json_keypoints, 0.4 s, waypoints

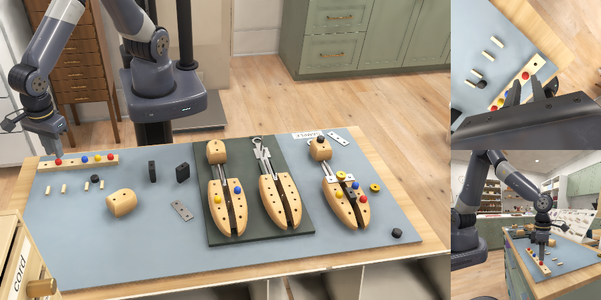R 362 -333 70, 0 0 -100, -66 -75 0, 24. Base. Camera 1285 -153 766, -72 25 -64, 32 95 1
{"arm": {"points": [361.5, -332.6, 189.6, 376.4, -316.2, 69.6, 347.4, -349.0, 69.6]}, "base": [0.0, 0.0, 0.000]}

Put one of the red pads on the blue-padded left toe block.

{"arm": {"points": [362.1, -331.6, 158.5, 377.0, -315.2, 38.5, 348.0, -348.0, 38.5]}, "base": [0.0, 0.1, 0.000]}
